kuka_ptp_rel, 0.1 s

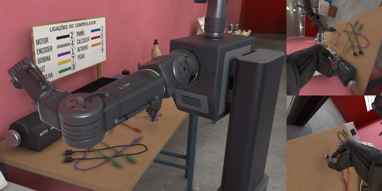R joints 86 52 -127 90 -36 43 54, 446 -216 44, 22 15 -97, -49 87 2, 5, tips 12 24 105, 15 46 106, 5 38 53, -9 36 47, -19 35 43. L joints -18 79 25 108 118 -65 -98, 452 370 278, 57 -5 -82, 9 100 0, 18, tips 12 -18 104, 13 -60 106, 6 -37 62, -8 -34 55, -18 -33 50. Torso joints 818. Base. Camera -392 897 652, 59 -73 -33, -77 -63 2

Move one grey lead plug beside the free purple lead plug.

R: PTP_REL {A1 0.90, A2 -0.36, A3 -1.37, A4 2.54, A5 -1.00, A6 -5.17, A7 4.72}
R: GRIP(0.0)
R: SET_thumb({thumb_x 0.1, thumb_y 1.5, thumb_z -0.6})
L: PTP_REL {A1 -0.03, A2 -0.03, A3 -0.08, A4 -0.01, A5 -0.02, A6 0.07, A7 -0.08}
L: GRIP(17.3)
